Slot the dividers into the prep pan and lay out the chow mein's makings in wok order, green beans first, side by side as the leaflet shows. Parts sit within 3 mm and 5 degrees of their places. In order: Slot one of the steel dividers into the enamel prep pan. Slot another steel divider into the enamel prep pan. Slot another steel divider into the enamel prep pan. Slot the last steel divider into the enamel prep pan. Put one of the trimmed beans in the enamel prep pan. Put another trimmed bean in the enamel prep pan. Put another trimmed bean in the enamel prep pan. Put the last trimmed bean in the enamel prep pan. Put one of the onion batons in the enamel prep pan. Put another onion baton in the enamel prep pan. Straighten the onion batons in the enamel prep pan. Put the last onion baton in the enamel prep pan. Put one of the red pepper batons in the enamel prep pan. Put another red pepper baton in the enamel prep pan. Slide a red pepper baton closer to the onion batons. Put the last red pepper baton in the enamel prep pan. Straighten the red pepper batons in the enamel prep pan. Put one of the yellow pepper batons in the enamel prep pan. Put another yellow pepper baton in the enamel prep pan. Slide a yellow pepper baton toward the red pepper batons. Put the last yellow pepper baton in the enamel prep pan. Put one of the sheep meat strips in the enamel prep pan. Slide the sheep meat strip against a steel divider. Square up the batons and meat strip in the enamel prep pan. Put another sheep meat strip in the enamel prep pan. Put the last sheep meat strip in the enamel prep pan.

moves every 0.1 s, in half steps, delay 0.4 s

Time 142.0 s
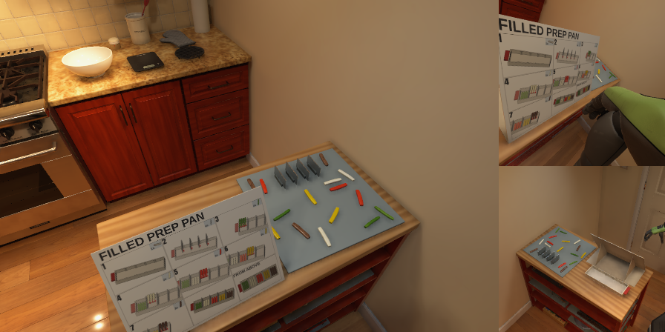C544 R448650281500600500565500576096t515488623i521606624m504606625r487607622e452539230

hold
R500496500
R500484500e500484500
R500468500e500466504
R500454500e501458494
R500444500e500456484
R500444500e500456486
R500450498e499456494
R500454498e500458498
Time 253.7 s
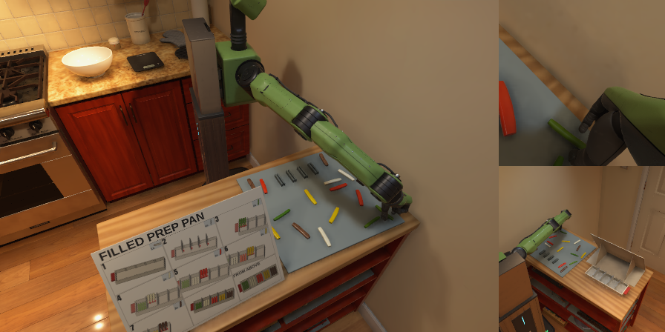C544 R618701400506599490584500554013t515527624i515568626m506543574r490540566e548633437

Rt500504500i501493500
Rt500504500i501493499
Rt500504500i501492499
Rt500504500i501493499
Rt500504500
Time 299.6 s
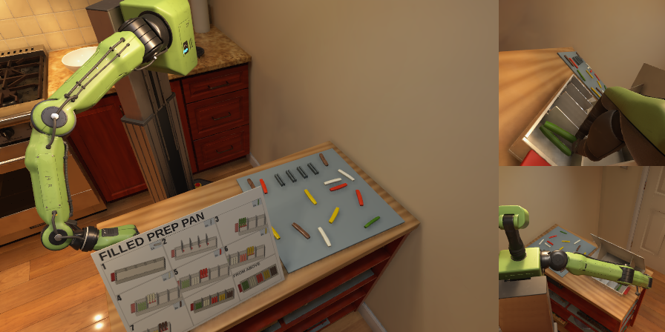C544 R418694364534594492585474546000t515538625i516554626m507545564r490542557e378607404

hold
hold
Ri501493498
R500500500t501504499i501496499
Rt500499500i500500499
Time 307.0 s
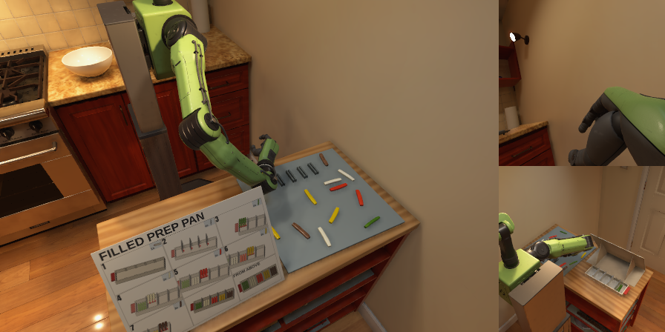C544 R509675468463538584566447553017t515525624i515569626m506544574r490540566e470618414

B559500500
B556500500
B549500500
B538500501
B525500501
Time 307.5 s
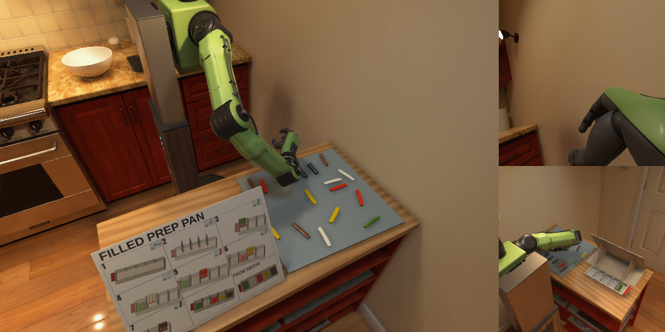C544 R534676480462539584566448553017t515525624i515569626m506544574r490540566e496618426

B511500500
B502500494
B499500485
B499500473
R500502500 B500500462
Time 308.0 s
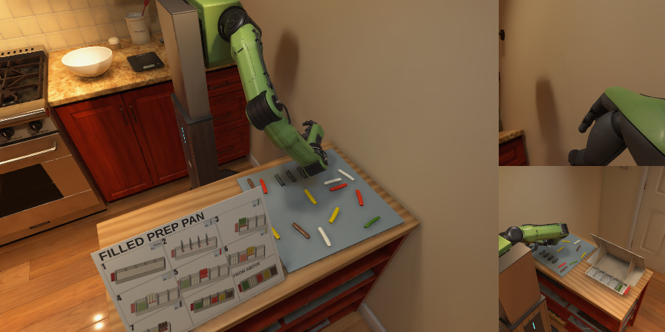C544 R554676489462538584566448554017t515525624i515569626m506544574r490540566e512618434

B500500453
R498500498 B500500444
B500500436
B500500430
B500500426
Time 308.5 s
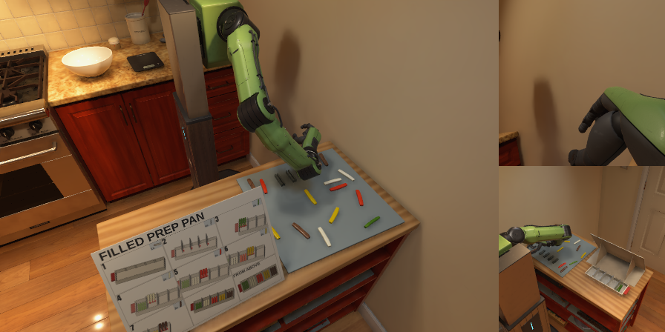C544 R548676481470539587571448547017t515525624i515569626m506544574r490540566e499618429

B500500424
B500500423
B500500423
B500500425
B500500430
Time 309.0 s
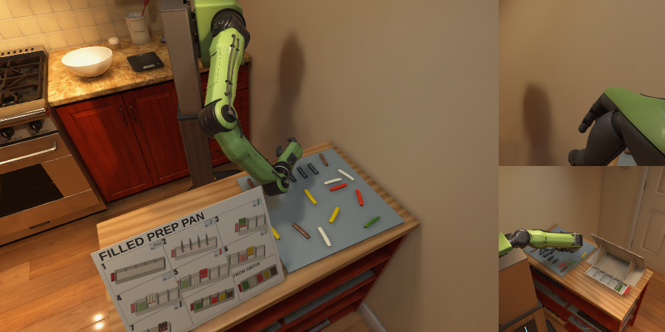C544 R529676461494538592581448527017t515525624i515569626m506544574r490540566e467618423

B500500436
B500500443
B500500451
B500500461
B500500471
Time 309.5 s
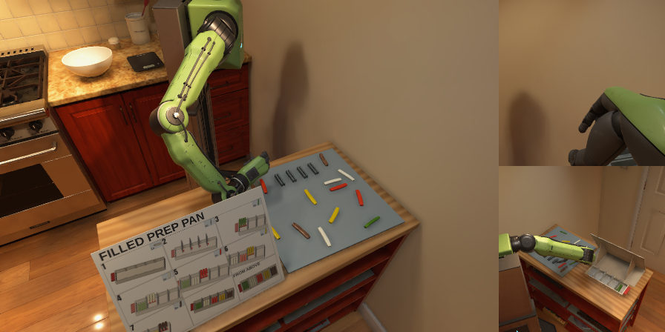C544 R503676445520538590585448504017t515525624i515569626m506544574r490540566e435618426

B500500483
R504498502 B500500494
hold
R502500500
hold
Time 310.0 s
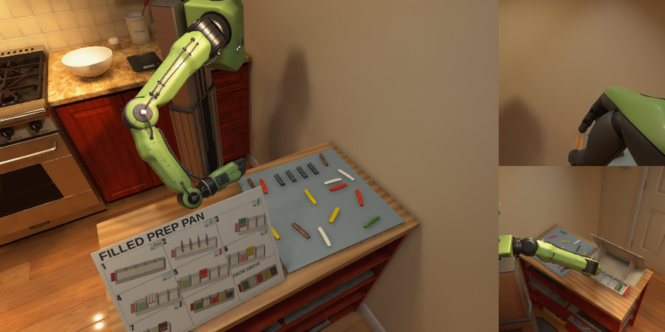C544 R487676440534538586585448490017t515525624i515569626m506544574r490540566e419618431

hold
R511500495496502498500
R523498489492504495500
R538496482487506492500
R551496474483508490500
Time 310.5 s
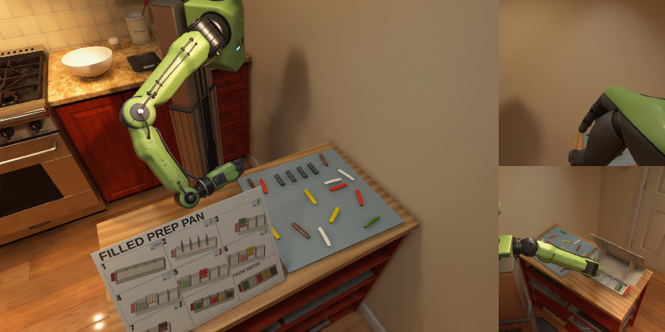C544 R487676440534539586585448490017t515525624i515569626m506544574r490540566e419618431

R563494463477512487500
R570492453471516487500
R572492448469518488500
R570494447471518491500
R568494447473520491500
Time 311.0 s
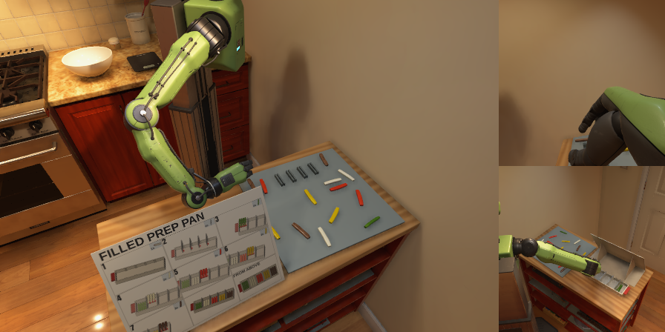C544 R497675435541545579580441492017t515525624i515569626m506544574r490540566e421619430

R566494447473522493500
R564494449472524495500
R562494451472526495500
R560496450474528495500
R558496452474528497500
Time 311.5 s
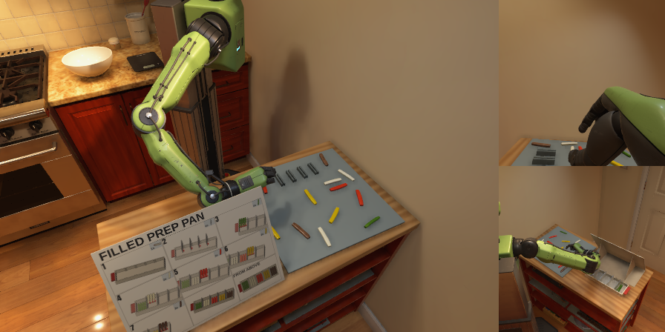C544 R519673418559560554573432497017t515525624i515569626m506544574r490540566e428622427

R557494454476528499500
R557494458478530500500
R555496460480532500500
R554496464482534500500
R554496466486534500500
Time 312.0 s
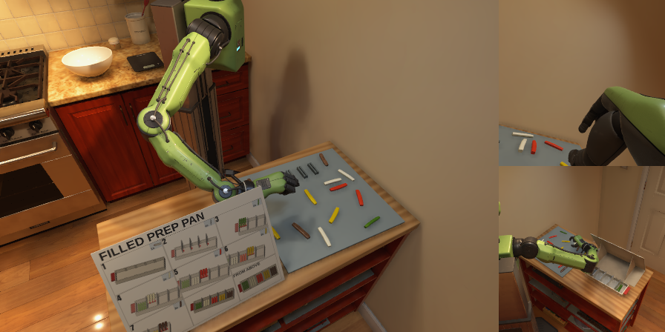C544 R535671404570568522570429496017t515525624i515569626m506544574r490540566e432625427

R552496470488536501500
R553496474492536501500
R553496478496536502500
R550494481500536504500
R550494483504536504500
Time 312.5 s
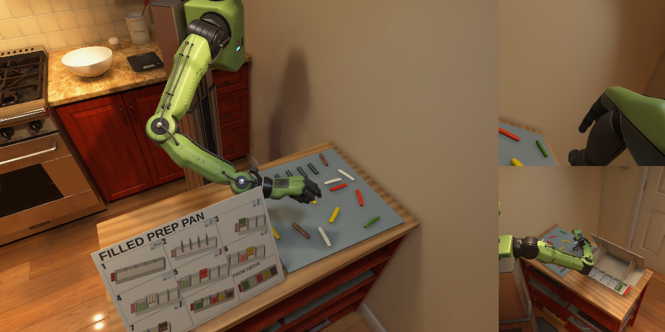C544 R550670392571569489568428486017t515525624i515569626m506544574r490540566e437634430

R550494485507534507500
R547494489509534509500
R545494491513532511500
R543494493515530512500
R541494493519528514500
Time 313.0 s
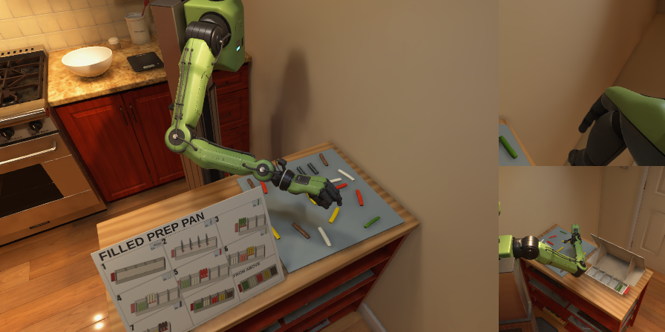C544 R563669386561572467562431463017t515525624i515569626m506544574r490540566e450647437

R539494494520526516500
R537494496522522519500
R534494498522520519500
R534494500524518519500
R536494500526516521500
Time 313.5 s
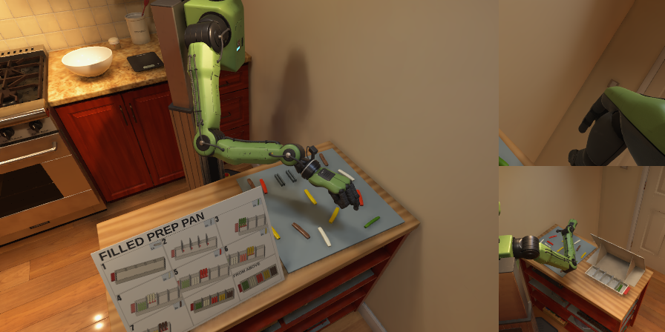C544 R574668384541584465556446437017t515525624i515569626m506544574r490540566e472654443

R538494502526512521500
R542492505526510519500
R545492509526506519500
R549492513524500517500
R547492515517496512500
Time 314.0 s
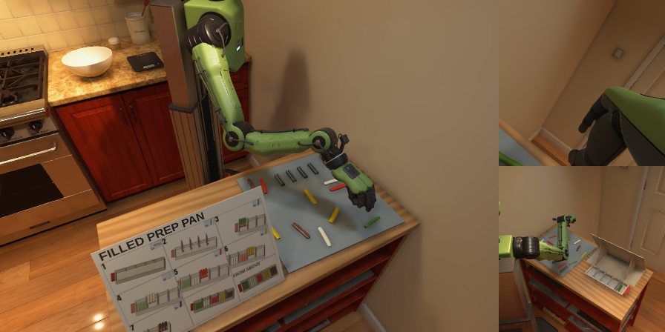C544 R583667385520596482552474419017t515525624i515569626m506544574r490540566e497648445

R541492515511494507500
R531494513508496503500
R521494510504496500500
R511498505
R504500502
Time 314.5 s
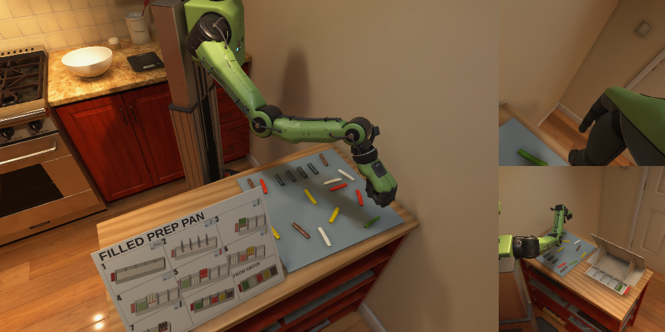C544 R595666390506600501554498416017t515525624i515569626m506544574r490540566e517633447

R502498500500500500500
hold
hold
R500502502
R498510502e500508500
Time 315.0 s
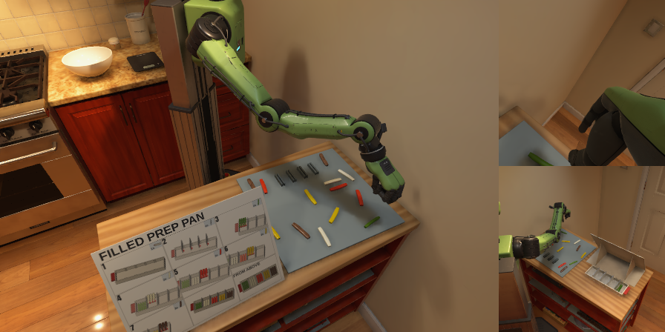C544 R598665391506600504556500417017t515525624i515569626m506544574r490540566e520631447

R500524500e500522500
R500540500e500536500
R500550500e500540500
R500542500e500536500
R500534500e502534500
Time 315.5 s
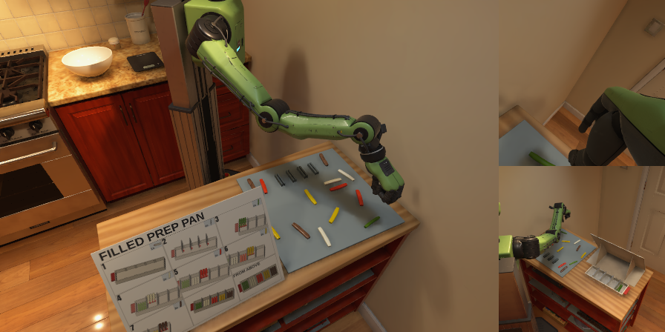C544 R598668391506600504556500417017t515525624i515569626m506544574r490540566e519633447

R500532500e502534498
R500534500e502536500
R500536500e502536500
R500530500e502534498
Re502526498
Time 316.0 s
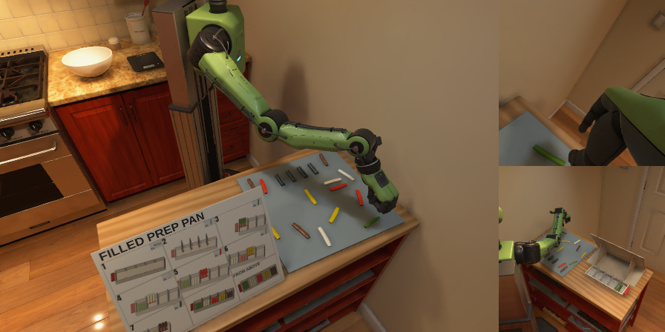C544 R598679391506600504556500417017t515525624i515569626m506544574r490540566e519643448

R500502500
hold
hold
hold
R500512500
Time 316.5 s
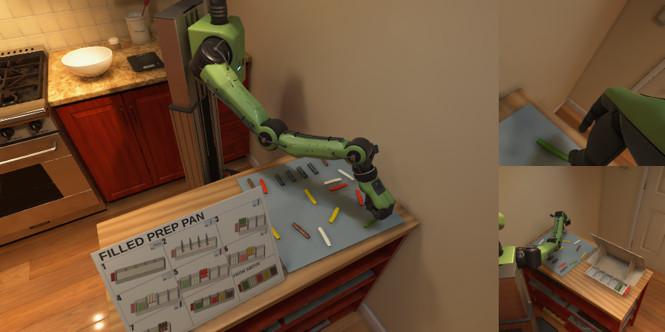C544 R598685391506600503556500417017t515525624i515569626m506544574r490540566e519651447

R500524500502500500500
R498538502
R496546500502502500500
R496550500
R498546500
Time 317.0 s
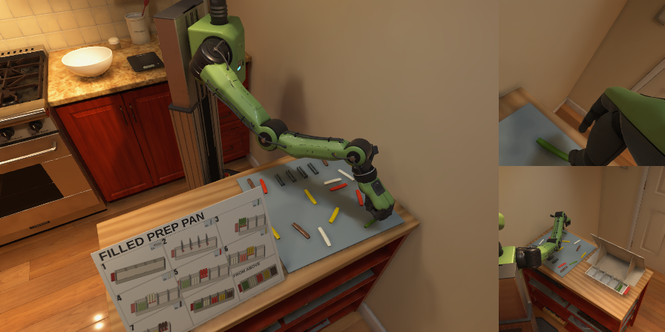C544 R598687391506600504556500417017t515525624i515569626m506544574r490540566e519651448

R498536502500500498500
R498524502
hold
R500504500
R500502500
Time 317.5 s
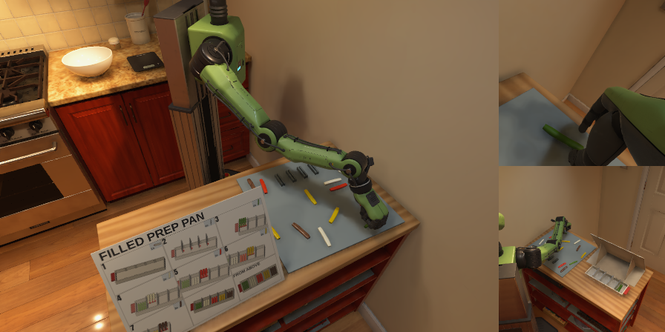C544 R598699391506600505555501417017t515525624i515569626m506544574r490540566e518653449

hold
Rt500504500i500495500
R500502498500500500500t500505500i500494500
Rt500505500i500494500
R500504500500500500500t499505500i500493500
Rt500504500i501493500
Rt500504500i501492499
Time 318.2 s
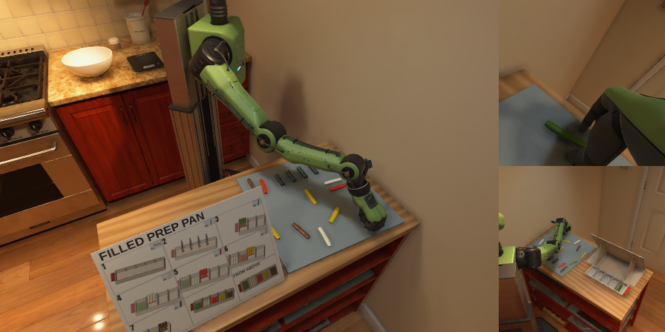C544 R598701391507600505555500416014t515526624i515568626m506544574r490540566e518653449

R500504500t500504500i501492499
Rt500504500i501493500
Rt500504500
Rt500501500
Rt500505498i500494497m500500499
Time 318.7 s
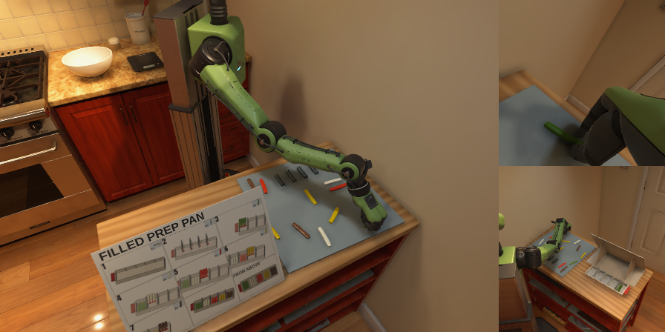C544 R598701391507600504555500416003t515533624i516558626m506544574r490540566e518653449

Rt501507497i501492496m500500497r500500497
Ri501493497
Rt501509498i502492498m500500497r500500497
Ri501492498m500500497r500500497
Rm500500497r500500497
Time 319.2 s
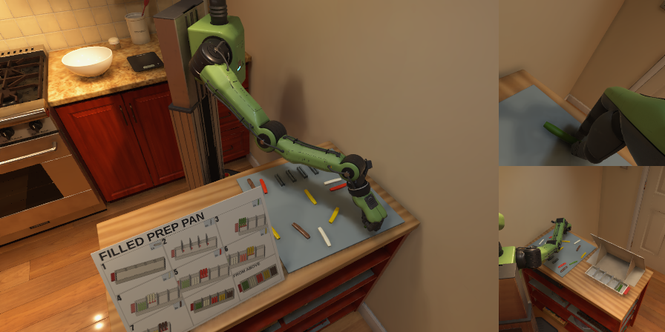C544 R598701391507600505555500416000t515535625i516554626m506544574r490540566e518653449

Rm500500497
Rm500500497r500501498
hold
Rm500500497r500501498
R500498500
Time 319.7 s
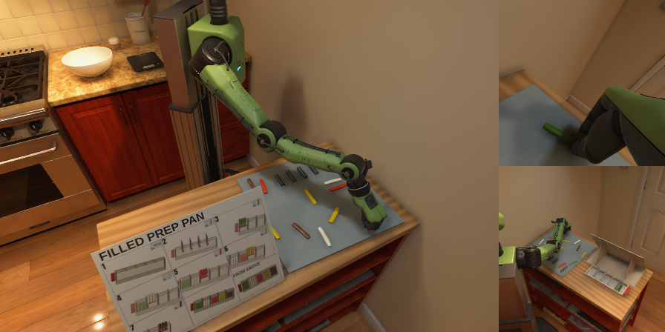C544 R598701391507600505555500416000t515536625i516553626m506544569r490540560e518653449

R500488500e498490500
R500478500m500501499r500501499e498476500
R500466500e500464500
R500458502e498462500
R500450500e498462500
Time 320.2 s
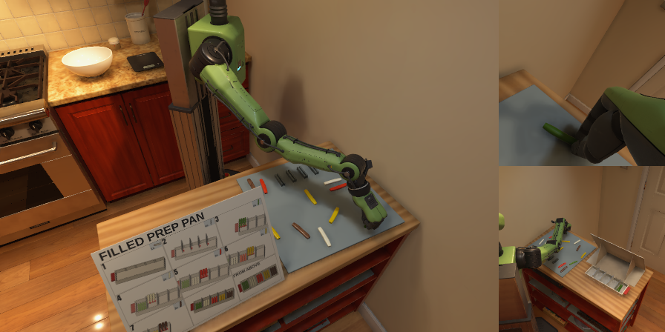C544 R598700391506600505555500416000t515536625i516553626m506544565r490541558e518652449

R500452500e498462500
R500458500e500460500
R500462500e500460500
R500460500e500462500
R500462500e500464500
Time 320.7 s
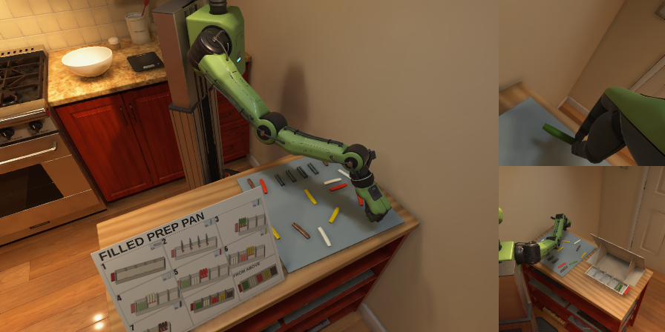C544 R598689391507600504555500416000t515536625i516553626m506545564r490542557e518644449

R500464500e500464500
R500464500e500464500
R500464500e500464500
R500464502e500464500
R500462502e498462500
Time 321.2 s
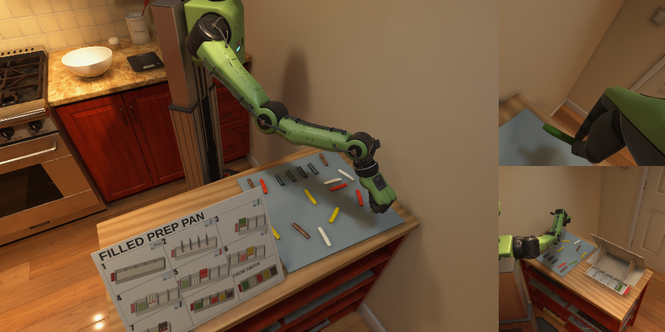C544 R598678391507600505555500416000t515536625i516553626m506545564r490542557e518632449

R500460500e500460500
R500460500e500460500
R500460500e500460500
R500462500e500462500
R500464500e500464500
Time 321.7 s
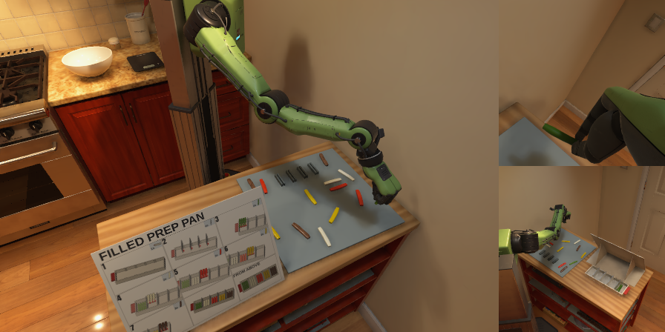C544 R598667391507600505555500416000t515536625i516553626m506545564r490542557e518621449

R500464500e498464500
R500462500e498462500
R500462500e498462500
R500462500e498464500
R500464500e498464500
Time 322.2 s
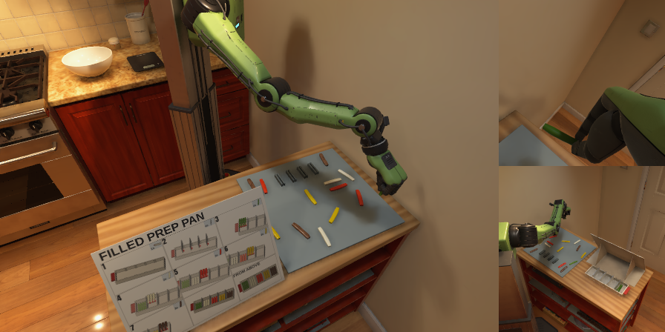C544 R598657391507600505555500416000t515536625i516553626m506545564r490542557e518611449

R500464500e498464500
R500464502e498464500
R500468502e500464502
R500476500e500464502
R500486500e500476500
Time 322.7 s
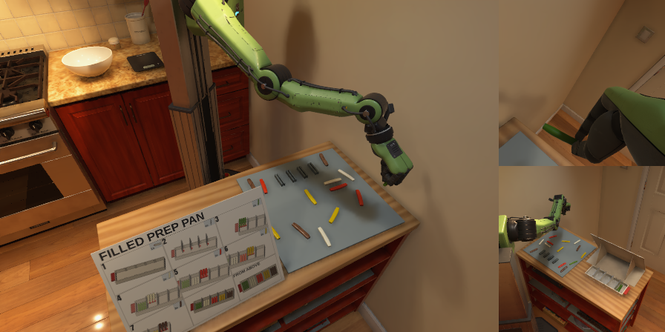C544 R598647391507600505555500416000t515536625i516553626m506545564r490542557e518601449

hold
hold
hold
hold
R490500501500502502500
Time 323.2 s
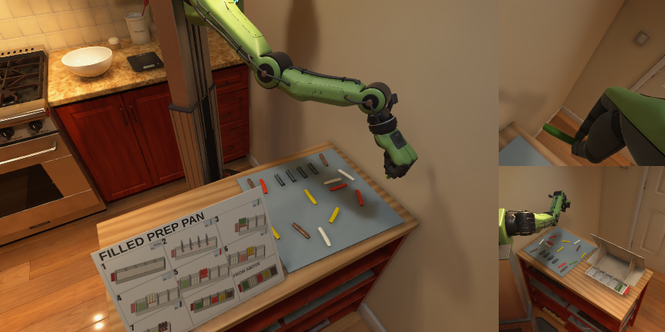C544 R598641391507600505555500416000t515536625i516553626m506545564r490542557e518593449

R475504503500502504500
R457512505499504506500
R443516510497504508500
R428520514495504508500
R415524519493502507500
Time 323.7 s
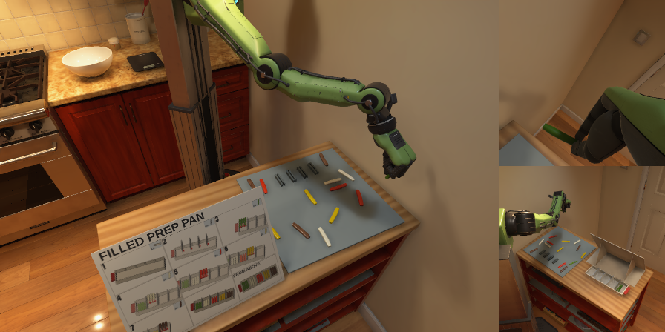C544 R595642391505600504554501416000t515536625i516553626m506545564r490542557e516596449

R409526524489500505500
R404528530486498502500
R402528533484494500500
R403528537486492500500
R405528542488490501500
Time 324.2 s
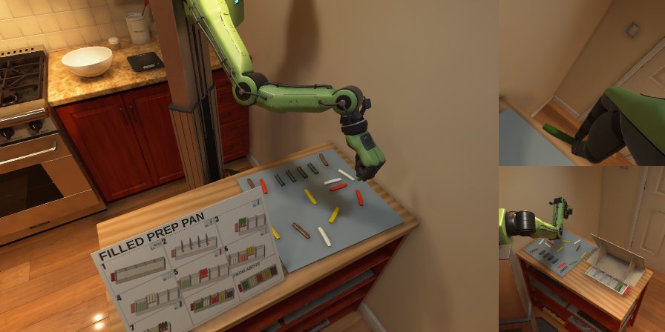C544 R574648395499600498552498415000t515536625i516553626m506545564r490542557e496612450

R407528544490488501500
R408528548492486503500
R410528550495486506500
R412530553499488508500
R415530555501488508500
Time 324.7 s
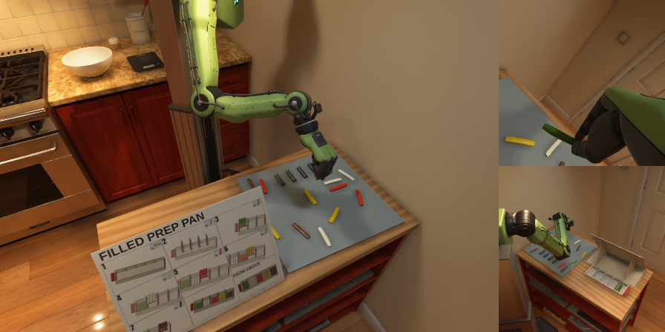C544 R547655404500599484559487420000t515536625i516553626m506545564r490542557e462621452

R417528559505490509500
R417528561507490509500
R416530563509492511500
R418530563511494511500
R425526562513496510500
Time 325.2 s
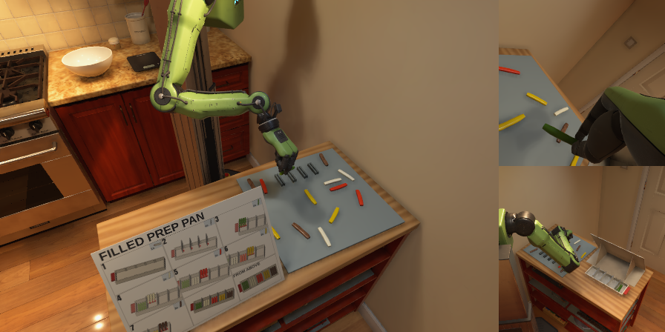C544 R523662419496598483568490428000t515536625i516553626m506545564r490542557e433614452

R433524559513498508500
R444520550511500507500
R453516541509502505500
R464512532508502503500
R477508522506502503500
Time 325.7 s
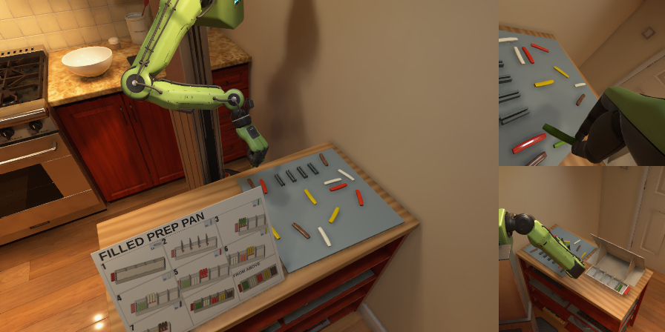C544 R503669433489599491572502431000t515536625i516553626m506545564r490542557e418606454

R489506513
R495502506
hold
hold
hold
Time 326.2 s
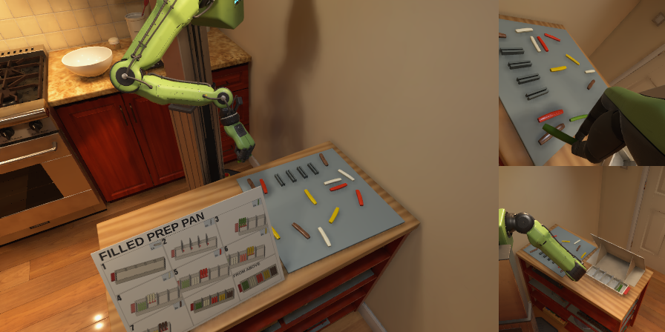C544 R493672442485599498571509431000t515536625i516553626m506545564r490542557e410601457

B500500505
B500500515
B500500526
B500500537
B500500546
R502500502500498500500 B500500555
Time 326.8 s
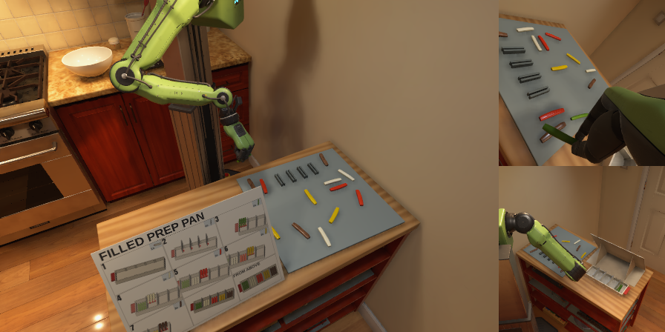C544 R493672443485599498572510431000t515536625i516553626m506545564r490542557e412601456

R502500502 B500500562
B500500568
R502500500 B500500573
B500500576
B500500578
